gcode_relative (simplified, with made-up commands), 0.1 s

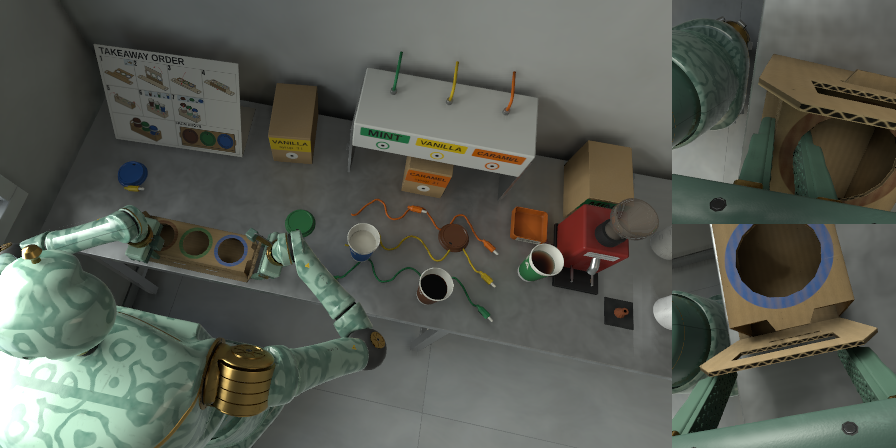R 370 -136 71, 2 50 -86, 100 -2 0, 85. L 342 162 50, -1 1 -100, 100 -3 -1, 16. Base. Camera 45 -398 1277, 37 6 -93, 20 -98 1

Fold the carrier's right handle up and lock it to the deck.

T1 G91 G1 X1.0 Y5.9 Z-0.9
T2 G91 G1 X0.0 Y0.0 Z0.0 A0.0 B0.0 C0.0 S0.0
